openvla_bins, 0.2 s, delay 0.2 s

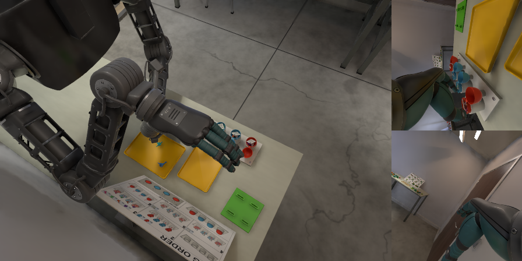R 36 37 511, 49 61 63, 70 16 -70, 96, tips 15 -12 123, 21 106 124, 4 106 125, -13 107 122. L 19 -27 1030, 45 -34 82, -85 -44 29, 32, tips 15 -14 124, 15 -79 125, 7 -43 74, -10 -40 66. Base. Camera 995, -7 -45 -89

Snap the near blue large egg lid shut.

128 128 128 128 128 128 255 128 128 128 128 128 128 128 128 128 128 128 128 130 124 115 127 127 129 85 128 128 128 128 128 128 128 128 128 128 128 128 128 128 128
